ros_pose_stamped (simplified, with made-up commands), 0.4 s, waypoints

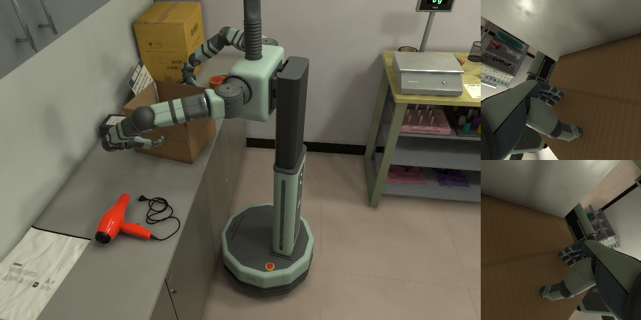R 471 -158 963, -3 100 -2, -85 -3 -52, 61, tips 12 2 105, 18 76 106, 4 76 105, -11 77 102. L 466 174 967, -1 -100 0, 86 -1 51, 62, tips 12 -2 104, 18 -76 105, 4 -76 105, -10 -77 102. Base. Camera -395 1234 1895, 30 -70 -64, -93 -36 -4
right_pose: {position: {x: 0.4711, y: -0.1578, z: 0.9632}, orientation: {x: -0.626, y: 0.341, z: 0.352, w: 0.607}}
right_gripper: {position: 0.0613}
right_thumb: {thumb_x: 0.0122, thumb_y: 0.0024, thumb_z: 0.1045}
right_index: {index_x: 0.0180, index_y: 0.0762, index_z: 0.1055}
right_middle: {middle_x: 0.0036, middle_y: 0.0764, middle_z: 0.1053}
right_ring: {ring_x: -0.0106, ring_y: 0.0766, ring_z: 0.1023}
left_pose: {position: {x: 0.4663, y: 0.1745, z: 0.9665}, orientation: {x: 0.616, y: 0.346, z: -0.352, w: 0.614}}
left_gripper: {position: 0.0619}
left_thumb: {thumb_x: 0.0123, thumb_y: -0.0017, thumb_z: 0.1045}
left_index: {index_x: 0.0181, index_y: -0.0761, index_z: 0.1054}
left_middle: {middle_x: 0.0035, middle_y: -0.0763, middle_z: 0.1054}
left_ring: {ring_x: -0.0102, ring_y: -0.0768, ring_z: 0.1019}
base: {forward: 0.0000, left: 0.0000, turn_left: 0.000}

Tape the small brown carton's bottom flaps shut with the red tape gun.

right_pose: {position: {x: 0.4713, y: -0.1554, z: 0.8946}, orientation: {x: -0.609, y: 0.366, z: 0.379, w: 0.593}}
right_thumb: {thumb_x: 0.0122, thumb_y: 0.0026, thumb_z: 0.1045}
right_index: {index_x: 0.0180, index_y: 0.0758, index_z: 0.1055}
right_middle: {middle_x: 0.0036, middle_y: 0.0759, middle_z: 0.1053}
right_ring: {ring_x: -0.0105, ring_y: 0.0761, ring_z: 0.1023}
left_pose: {position: {x: 0.4659, y: 0.1702, z: 0.8978}, orientation: {x: 0.600, y: 0.373, z: -0.380, w: 0.597}}
left_gripper: {position: 0.0617}
left_thumb: {thumb_x: 0.0124, thumb_y: -0.0024, thumb_z: 0.1043}
left_index: {index_x: 0.0180, index_y: -0.0756, index_z: 0.1054}
left_middle: {middle_x: 0.0036, middle_y: -0.0759, middle_z: 0.1052}
left_ring: {ring_x: -0.0102, ring_y: -0.0763, ring_z: 0.1019}
